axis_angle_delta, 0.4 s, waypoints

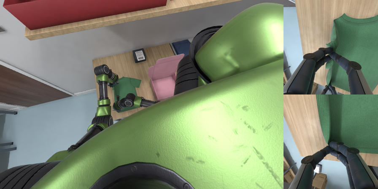R 305 66 842, 9 27 -96, -33 -90 -28, 0, tips 0 -6 146, 12 6 147, -12 5 147. L 511 -9 885, 10 27 -96, -32 -90 -29, 0, tips 0 6 145, 12 -4 147, -12 -4 146. Base. Camera 76 -30 1670, 26 -18 -95, -56 -83 0

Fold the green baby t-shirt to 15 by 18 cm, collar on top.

right position: -0.2 -0.4 -0.3; rotation: 0.95 -0.31 0.00 5.0; gripper: 0.1; thumb: 0.0 2.7 -1.6; index: 0.0 -2.1 -1.1; middle: 0.0 -2.0 -1.1
left position: -0.8 -2.2 -0.8; rotation: 0.94 -0.34 0.01 4.8; thumb: 0.0 -2.5 -1.5; index: 0.0 2.1 -1.1; middle: 0.0 1.9 -1.0
base: 0.0 0.0 0.0
